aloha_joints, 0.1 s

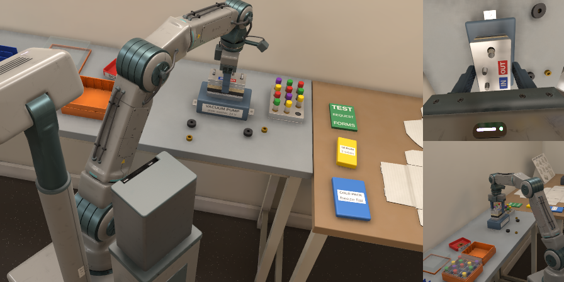R joints 80 23 -5 75 2 82 60, 117 -531 105, -1 1 -100, -56 83 1, 68. Torso joints 307. Base. Camera -530 354 931, 43 -56 -70, -73 -67 9
[1.396, 0.406, -0.096, 1.312, 0.031, 1.435, 1.055, 0.62, 0.307, 0.000, 0.000, 0.000]

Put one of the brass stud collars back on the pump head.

[1.394, 0.408, -0.102, 1.222, 0.034, 1.524, 1.053, 0.62, 0.307, 0.000, 0.000, 0.000]
